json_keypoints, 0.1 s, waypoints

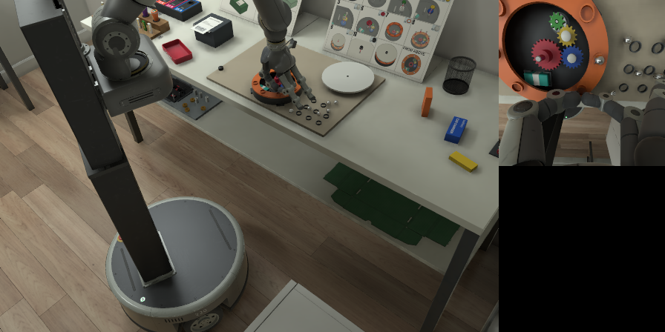R 522 -26 903, 0 0 -100, 38 -92 0, 0, tips 0 -14 157, 30 119 162, 0 9 159, -30 117 164. Base. Camera -29 -1152 1847, 24 65 -72, 90 -43 -9
{"arm": {"points": [521.3, -26.1, 1023.3, 517.8, -16.8, 903.3, 525.4, -35.3, 903.3], "thumb": [0.0, -13.8, 157.4], "index": [30.3, 118.8, 162.3], "middle": [0.0, 9.1, 159.4], "ring": [-30.3, 117.3, 163.5]}, "base": [0.0, 0.0, 0.000]}

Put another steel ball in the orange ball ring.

{"arm": {"points": [524.6, -41.9, 1028.3, 523.0, -25.9, 908.1, 525.5, -61.8, 908.6], "thumb": [0.0, -20.7, 157.7], "index": [30.3, 124.0, 157.2], "middle": [0.0, 18.4, 159.7], "ring": [-30.3, 125.2, 157.1]}}
